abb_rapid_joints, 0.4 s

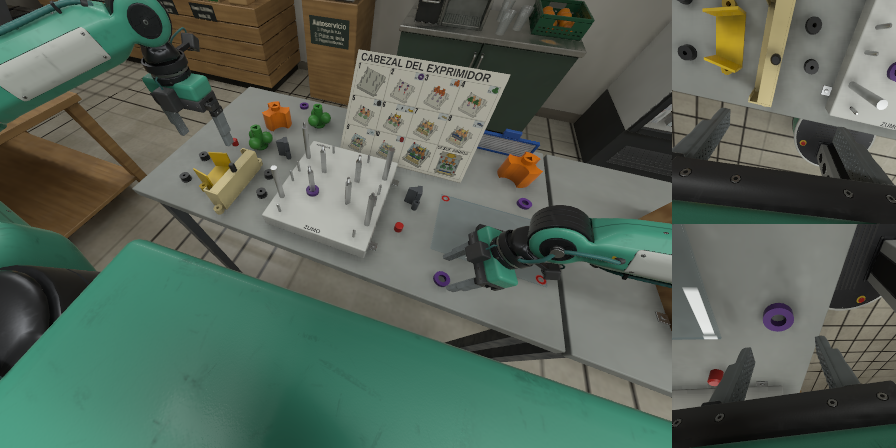R joints 104 56 -125 133 -87 47 -31, 389 -164 883, -7 40 -92, -99 -17 0, 65. L joints 107 81 -93 116 98 -101 35, 458 449 1055, -1 0 -100, 0 -100 0, 110. Torso joints 610. Base. Camera 120 23 1387, 51 17 -84, 32 -95 0
T_ROB_R: MoveAbsJ [104.5,56.4,-125.1,133.1,-87.4,46.7,-30.7], vmax, fine, tool0;
T_ROB_R: g_MoveTo 64.9;
T_ROB_L: MoveAbsJ [106.8,81.2,-93.2,115.7,98.5,-100.9,35.4], vmax, fine, tool0;
T_ROB_L: g_MoveTo 110.0;
Set_torso [609.6];
Set_base [0.0,0.0,0.0];

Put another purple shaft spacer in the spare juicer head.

T_ROB_R: MoveAbsJ [97.8,55.7,-123.6,130.8,-92.5,45.4,-30.2], vmax, fine, tool0;
T_ROB_L: MoveAbsJ [106.9,81.2,-93.1,115.7,98.6,-101.1,35.4], vmax, fine, tool0;
Set_torso [608.5];
Set_base [0.1,-0.1,0.0];
